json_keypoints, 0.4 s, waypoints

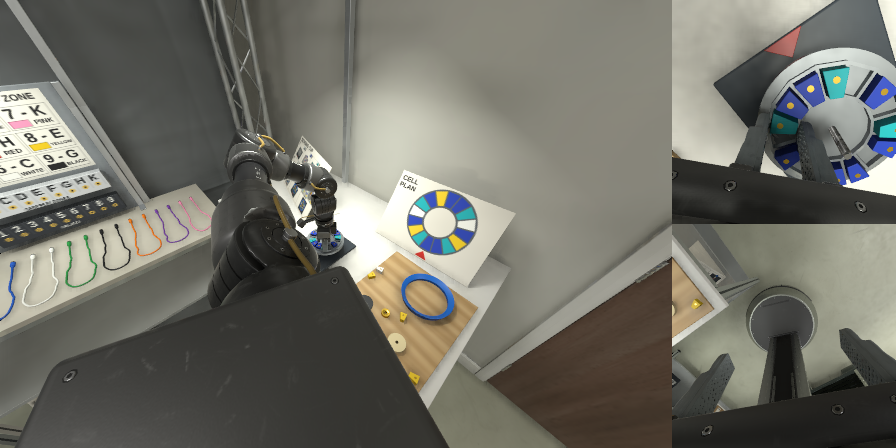R 304 -88 332, 0 0 -100, 0 -100 0, 110. L 286 665 65, 0 0 -100, 41 91 0, 30. Base. Head 67 41. Camera 83 78 720, 29 69 -66, 92 -39 0
{"right": {"points": [304.0, -87.7, 451.9, 304.1, -22.7, 331.9, 303.9, -152.7, 332.0]}, "left": {"points": [285.5, 664.9, 185.2, 296.2, 687.4, 65.2, 275.5, 641.7, 65.2]}, "base": [0.0, 0.0, 0.000], "head": [1.170, 0.718]}

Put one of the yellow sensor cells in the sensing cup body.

{"right": {"points": [303.9, -88.2, 451.9, 304.0, -23.2, 331.9, 303.9, -153.2, 331.9]}, "left": {"points": [288.5, 640.5, 206.2, 302.5, 663.5, 86.1, 275.0, 616.8, 86.2]}}
